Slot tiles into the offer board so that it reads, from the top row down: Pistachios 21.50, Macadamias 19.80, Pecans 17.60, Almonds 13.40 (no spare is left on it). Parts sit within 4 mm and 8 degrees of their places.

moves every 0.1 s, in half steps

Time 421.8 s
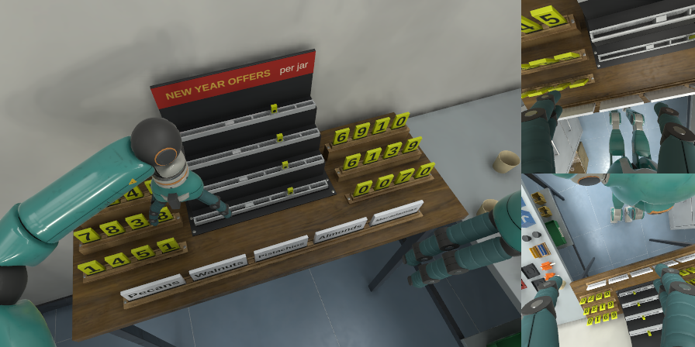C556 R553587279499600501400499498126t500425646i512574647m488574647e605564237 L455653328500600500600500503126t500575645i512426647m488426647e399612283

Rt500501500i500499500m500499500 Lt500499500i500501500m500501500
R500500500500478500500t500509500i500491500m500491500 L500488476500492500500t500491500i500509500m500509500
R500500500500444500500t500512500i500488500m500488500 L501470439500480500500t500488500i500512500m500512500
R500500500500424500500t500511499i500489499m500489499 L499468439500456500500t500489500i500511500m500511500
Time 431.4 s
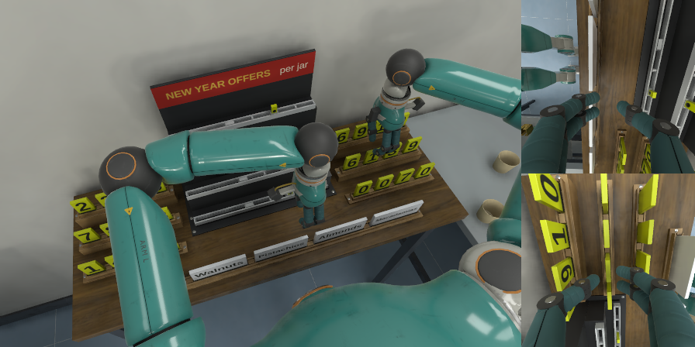C556 R566669386500600500528500404023t500479645i512519647m488519647e629617348 L518668336499600500471500596023t500521645i512480647m488480647e443608323

R499508502 L594534487
R500508500 L589536487499502497500
R500506500 L577538490
R500504500 L556534495
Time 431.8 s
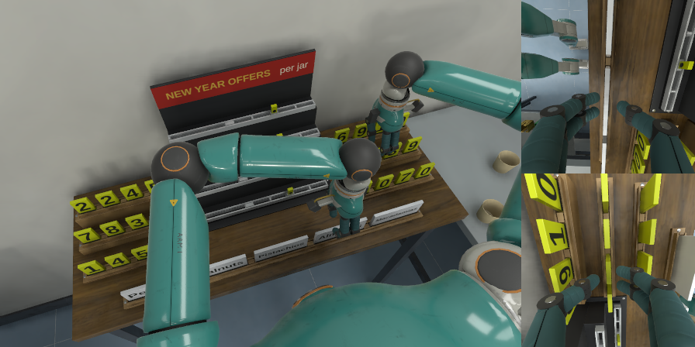C556 R566671386500600500528500404023t500479645i512519647m488519647e630617348 L536676334500600500471500596023t500521645i512480647m488480647e460612328

L530520499
hold
hold
hold
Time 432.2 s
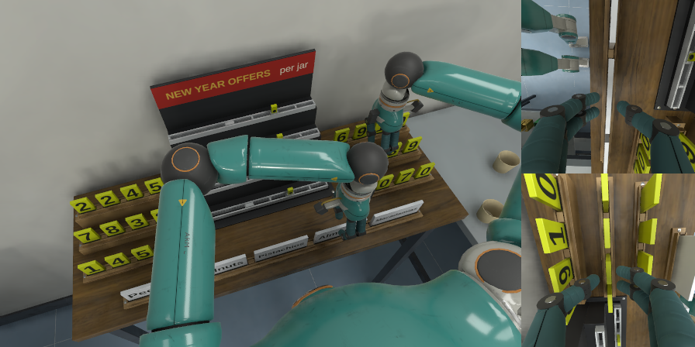C556 R566671386500600500528500404023t500479645i512519647m488519647e630618348 L538677334500600500471500596023t500521645i512480647m488480647e464614328

L500516500t500496500i500504500m500504500
L502532501502500501500t500495500i500505500m500505500
L502532501t500495500i500505500m500505500
L502524501t500495500i500505500m500505500
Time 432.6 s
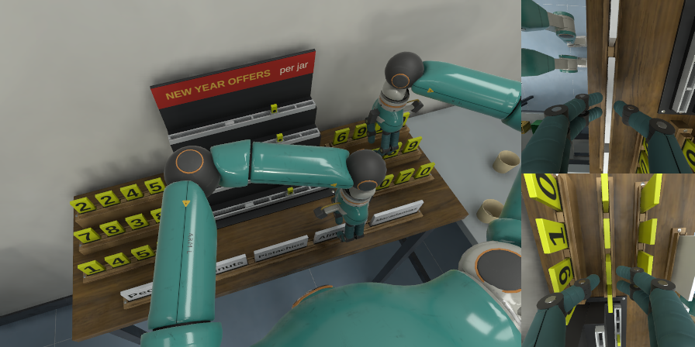C556 R566671386500600500528500404023t500479645i512519647m488519647e630618348 L539683334500600500471500596014t500516645i512485647m488485647e465616329

L499516502t500495500i500505500m500505500
L500508500t500495500i500505500m500505500
L500502500t500495500i500505500m500505500
Lt500501500i500506500m500506500
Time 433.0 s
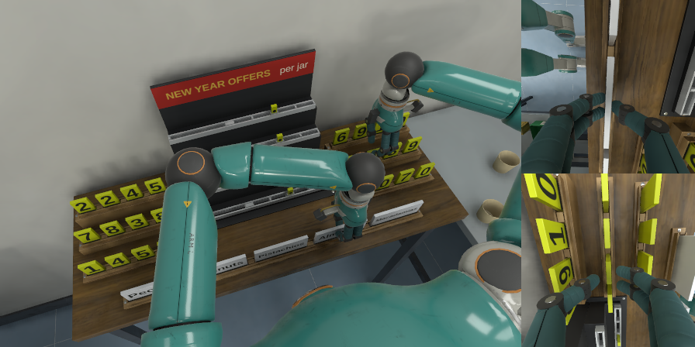C556 R566671386500600500528500404023t500479645i512519647m488519647e630618348 L538684334500600500471499596005t500512646i512489647m488489647e465618329

Lt500497499i500503499m500503499
Lt500490496i500506497m500506497
Lt500484492i500509495m500508495
Lt500484492i500510495m500510495
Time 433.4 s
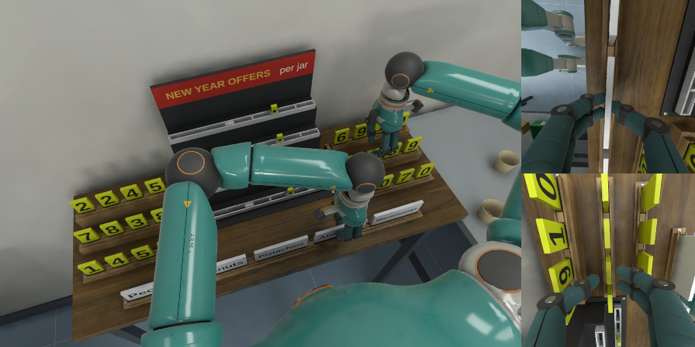C556 R566671386500600500528500404023t500479645i512519647m488519647e630618348 L538684334500600500471500596003t500510645i512490647m488490646e465618329

L500496500t500485493i500512495m500512495
L500480500
L499458502
L493440505
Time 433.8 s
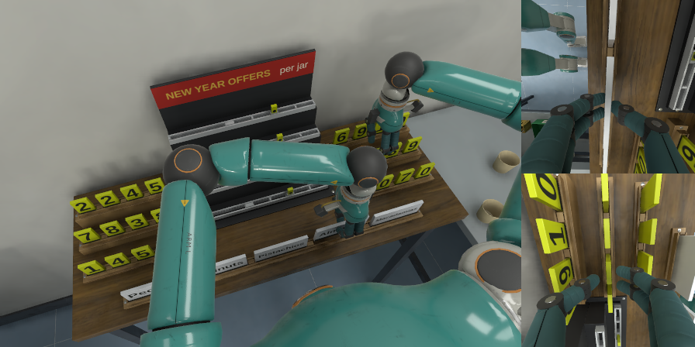C556 R566671386500600500528500404023t500479645i512519647m488519647e630618348 L538678334500600501471499596003t500510645i512490647m488491647e464615329

L486428511503500499500
L470422514
L452424516504500500500
L431436517
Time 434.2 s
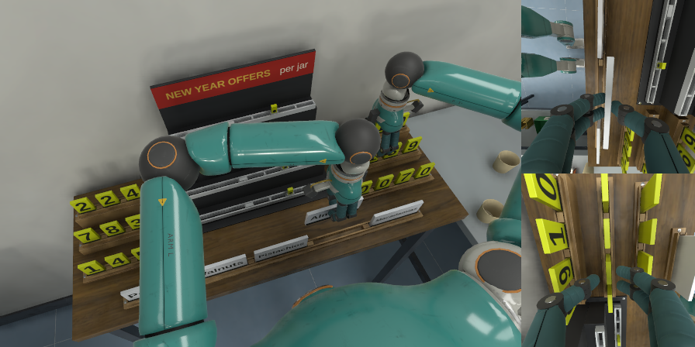C556 R566671386500600500528500404023t500479645i512519647m488519647e630618348 L530662337501600504471497596003t500510645i512490647m488491647e458607326

L416452516504500500500
L406472513
L402486513503500499500
L402500511504500500500
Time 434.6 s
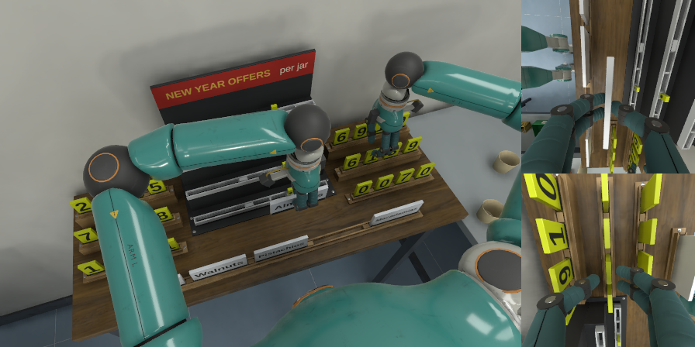C556 R566671386500600500528500404023t500479645i512519647m488519647e630618348 L510657340501600506471495596002t500510645i512491647m488491647e439604321

L403508509
L402516507504500502500
L402522507504500500500e420514451
L405530506e422514445
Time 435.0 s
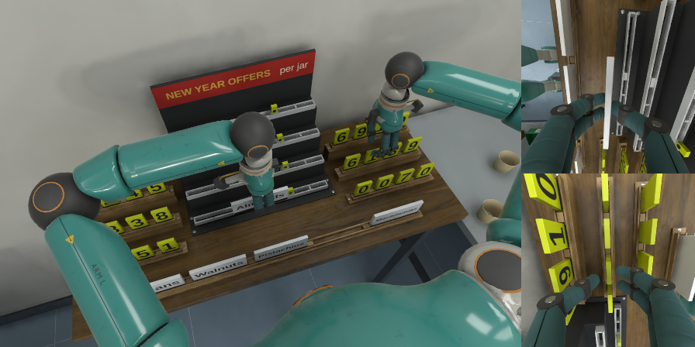C556 R566671386500600500528500404023t500479645i512519647m488519647e630618348 L488661342501600509471491595002t500510645i512491647m488491647e421607311

L408536505503498499500
L411542502504498500500
L419550502504500500500
L436550502
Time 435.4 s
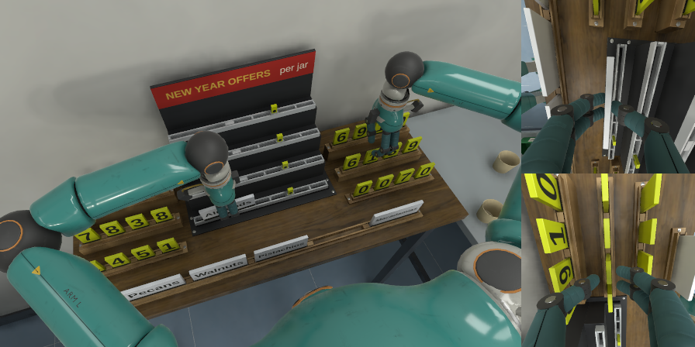C556 R566671386500600500528500404023t500479645i512519647m488519647e630618348 L470671342502599512471489595002t500510645i512491647m488491647e406613298

L458544499502500501500
L480526499
L494510499502500501500
hold
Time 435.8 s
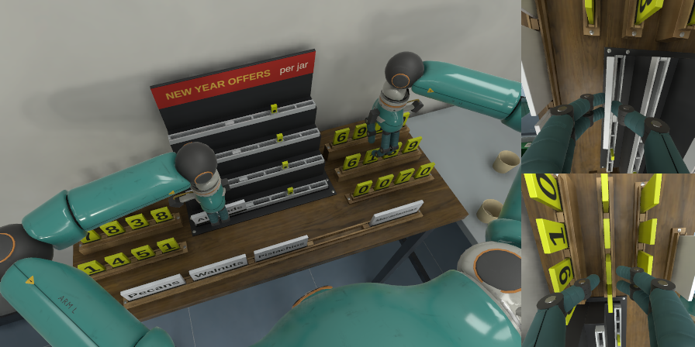C556 R566671386500600500528500404023t500479645i512519647m488519647e630618348 L466675342501599513471488595002t500510645i512491647m488491647e403616294

hold
R500518500500498500500t500504501i500494500m500494500 L495506518497500501500
R500532500 L492512534496500500500
R502534501t500505500i500494500m500494500 L493514528
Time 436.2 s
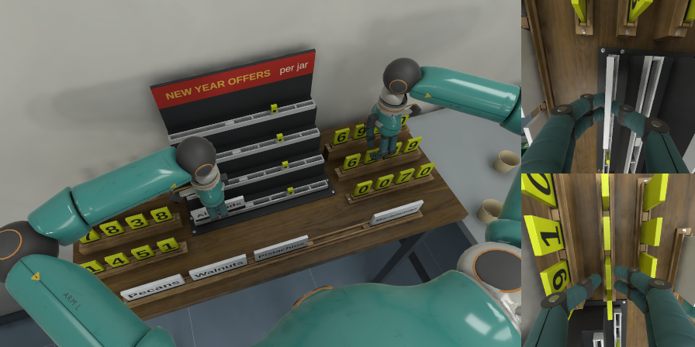C556 R566675386500600500529500404015t500482646i512515647m488515647e630619348 L465677347501599511471490595002t500510645i512491647m488491647e404617296

R500524500t500506500i500494500m500494500 L496514512
R501516498t500506500i500494500m500494500 L498514504
R500508500t500506500i500494500m500494500 L499516502
Ri500494500m500494500 L502514501501500503500
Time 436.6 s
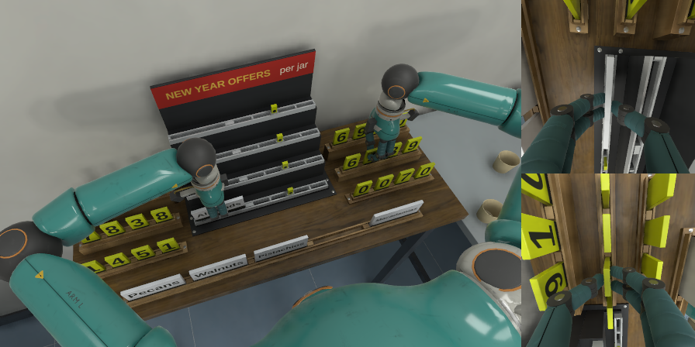C556 R566678386500600500529500404005t500488646i512510648m488510648e630621348 L464680348501599511471490595002t500510645i512491647m488491647e404619296

Rt500505498i500496498m500496498 L502514501502500505500
Rt500510495i500492496m500493496 L503514504511500510500
Rt500516492i500489494m500489494 L501514507516498513500
Ri500488494 L502506505513500509500
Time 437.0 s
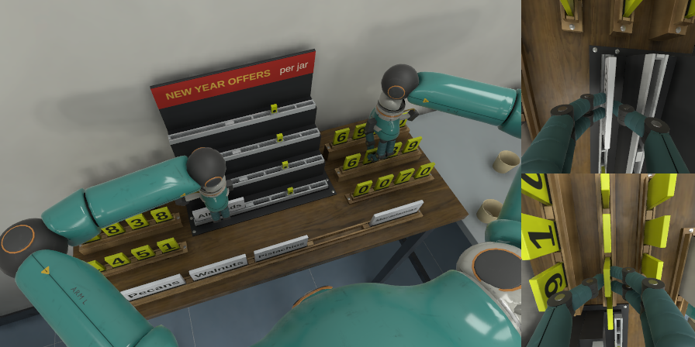C556 R566678386500600500529500404002t500489646i512509647m488509647e630621348 L465683349494598518471481594003t500511645i512491646m488491646e405620298

Rt500516493m500488495 L501502503505500503500
Ri500488495
hold
R500496500 Lt500488495i500509497m500508497
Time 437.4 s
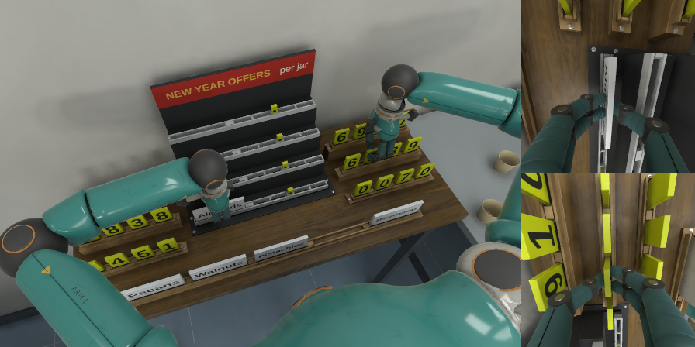C556 R566678386500600500529500404002t500489646i512509647m488509647e630621348 L465683349494598520472479594003t500511645i512491646m488491646e405620298

R500480500 Lt500496499i500503499m500503499
R499460497 Lt500501500i500499500m500499500
R492448476502500501500 Lt500502499i500498500m500498500
R482448451 L500500500t500502499i500496500m500496500
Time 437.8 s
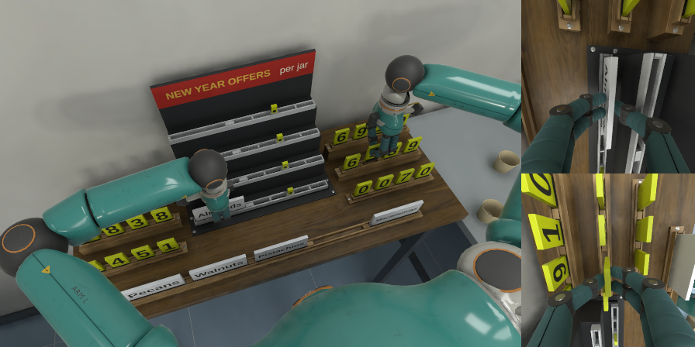C556 R565670383500600501529501404002t500489646i512509647m488509647e630618347 L465683349494598520472479594007t500514646i512489647m488489646e405620298

R455456439504500502500 Lt500503500i500496500m500496500
R427466441504500500500e464488527 L500494500t500508500i500491500m500491500
R408482447503500499500e439492541 L500476500t500506500i500493500m500493500
R400492454504500502500e426500545 L493456501
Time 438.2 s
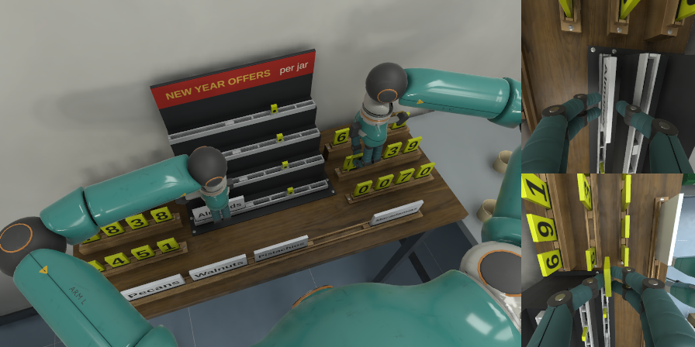C556 R548663370499600504529504404002t500489646i512509647m488509647e623615352 L465679349494598520472479594021t500520646i512482646m488482646e405619298

R399502460504500502500 L467454495496500498500
R397506464504500502500 L437462488492500498500i500499500
R394510467504502502500 L411468486488500496500
R395512469504502502500 L398476484488500496500
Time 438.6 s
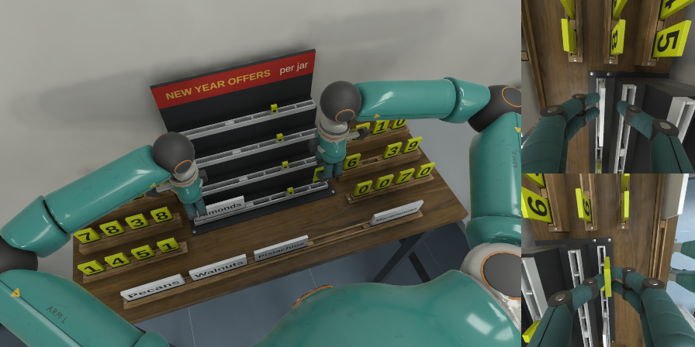C556 R526665363498600507528507404002t500489646i512509647m488509647e603618361 L450671346496599514471486595023t500521645i512480647m488481646e400614289

R395516472505500503500 L393482482488500496500
R397520473505500503500 L395486483488500496500e476484436
R396524475505500503500 L392494484488500496500
R402528477e403508501 L395502485488500496500
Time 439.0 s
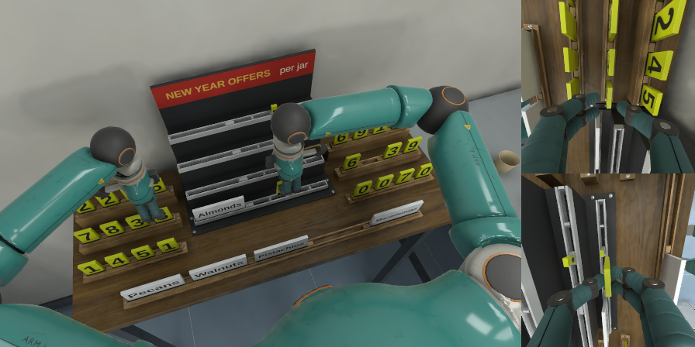C556 R503670357497599510528510405002t500489646i512509647m488509647e580620365 L426669342499600505471495596023t500521645i512480647m488481646e394612274

R418530481504500502500 L415512486490500497500
R440530485 L438520489492500498500
R468518493 L467514495
R492506498501500503500
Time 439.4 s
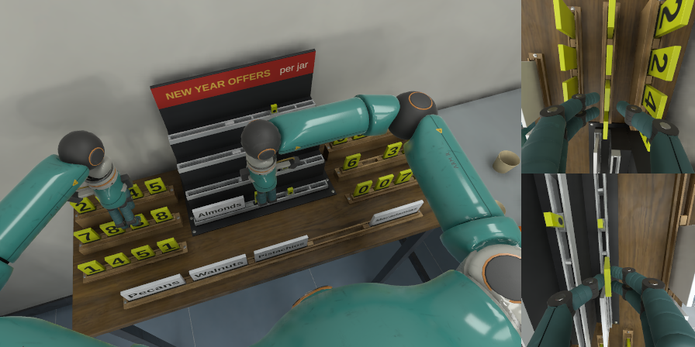C556 R492675355497599511528512405002t500489646i512509647m488509647e566622364 L415672340500600500471500596023t500521645i512480647m488481646e392613269

hold
hold
R495508506 L503516499500502500500t500496500i500504500m500504500
R492516512 L502532496t500495500i500505500
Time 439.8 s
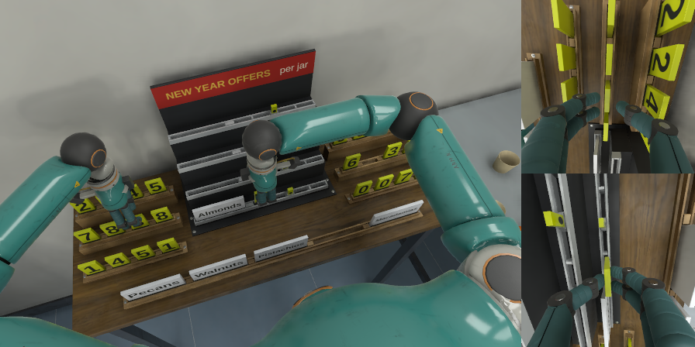C556 R491676355496599512528512405002t500489646i512509647m488509647e567623364 L415674340500600500472500596020t500519645i512482647m488482646e392614269

R495520509 L502534496t500495500i500505500m500505500
R498518504 L501524498t500495500i500505500m500505500
R500518500 L500514500t500495500i500505500m500505500
R499518502 L500508500t500495500i500505500m500505500
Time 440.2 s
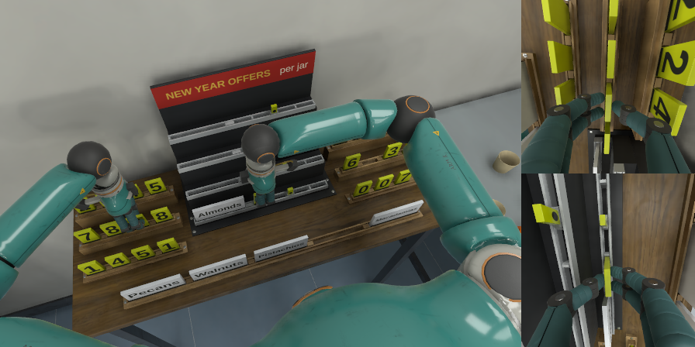C556 R491680356496599512528512405002t500489646i512509647m488509647e566625364 L415679340500600500472500596007t500513645i512488647m488488647e391615269

R498516504509500505500 Lt500495500i500505500m500505500
R500514504517500506500 Lt500500499i500505500m500505500
R501508503513500505500 Lt500495497i500504498m500503498
Lt500489494i500507496m500507496
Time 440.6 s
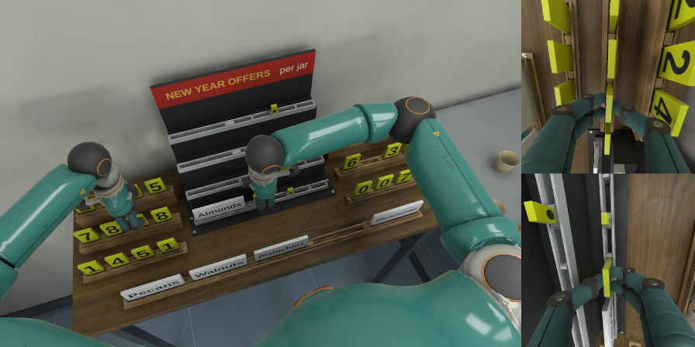C556 R491682357493598520527521406002t500489646i512509647m488509647e567626364 L415679339500600500472500596004t500512645i512491647m488490646e391616269

Lt500483492i500510495m500509495
Lt500485494
Rt500512495i500490496m500491496 L500496500
Rt500504498i500497499m500497499 L500480500m500510496
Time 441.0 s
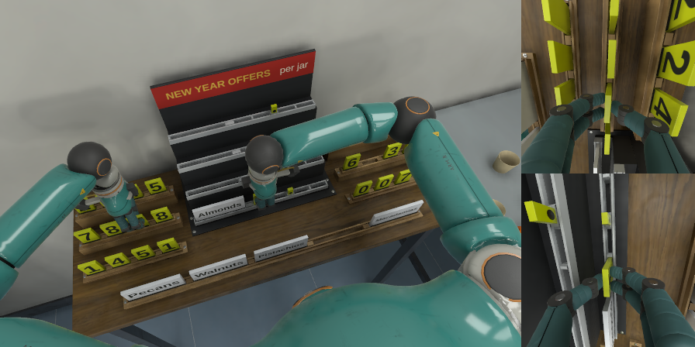C556 R491682357493598520527521406003t500489646i512509647m488509647e567626364 L415679339500600500472500596003t500510645i512490646m488490646e391615269

Rt500499500i500501500m500501500 L503462499
Rt500498500i500502500m500502500 L515452483
R499500502t500498500i500504500m500504500 L535452466501500503500
Rt500497500i500504500m500505500 L561458468e501478489
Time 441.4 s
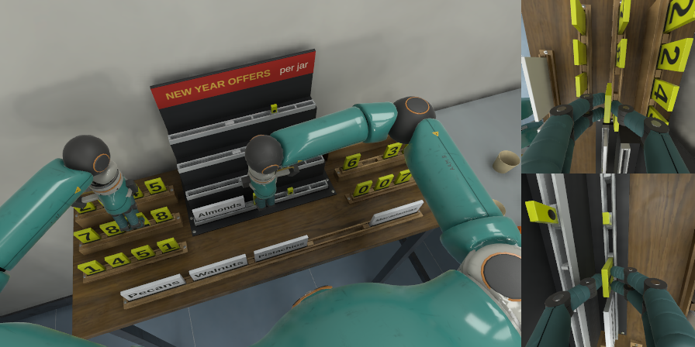C556 R491682357493598520527521406009t500486646i512512647m488512647e567626364 L421669335499600501472499596003t500510645i512490646m488490646e391612266

R500494500t500492499i500509500m500509500 L582466479502500501500e506478510
R502476501t500494499 L595480490502500501500e509490531
R505458503 L598490498503500499500e514498547
R529458505498500499500 L598496505503500499500
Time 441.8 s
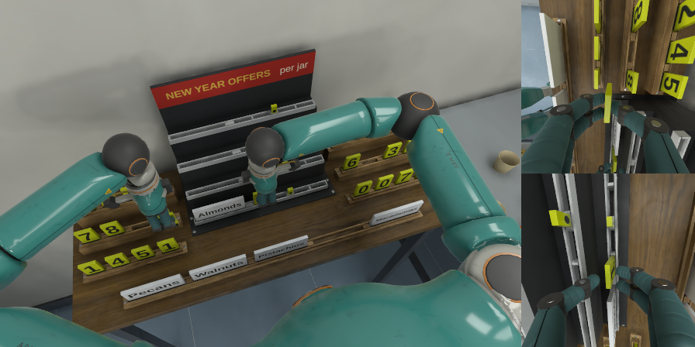C556 R492676358493598520527521406023t500479645i512519647m488519647e567623364 L441665333499600503472496596003t500510645i512490646m488490646e394609272

R561472508495500497500 L598500509502500501500
R584478511493500496500 L599502516504500502500
R594486509491500495500 L597504520504500500500
R596492510490500497500 L596508519
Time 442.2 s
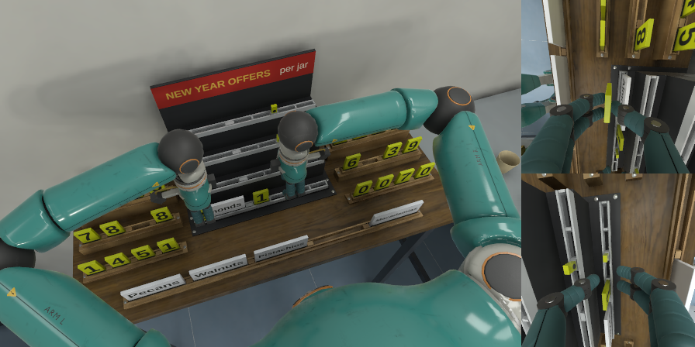C556 R510672360495599514528515405023t500479645i512520647m488520647e583621365 L462665337498600506472494596003t500510645i512490646m488490646e401610289

R596494510490500497500 L595510521503500499500e554498579
R598496509491500495500 L595514525504500502500
R597498508491500495500 L592514531504500500500
R596502510491500495500e594486469 L589518532503500499500
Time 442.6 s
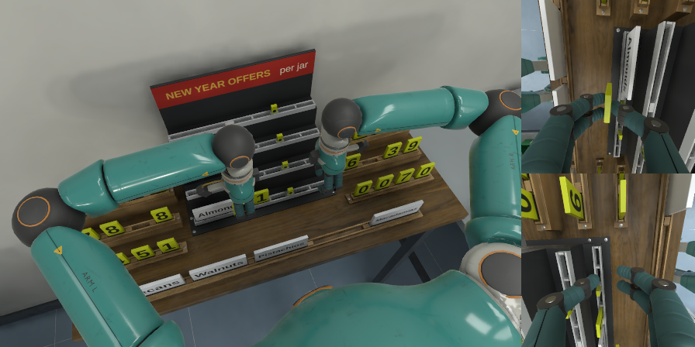C556 R531671361497600508528508404023t500479645i512520647m488520647e604620361 L483668343497600508472492595003t500510645i512490646m488490646e414611306

R596506510491500495500 L588520535504500500500
R596508510492500498500 L584522542
R592514508492498498500 L579526549504500502500
R574518508493500496500 L559524548
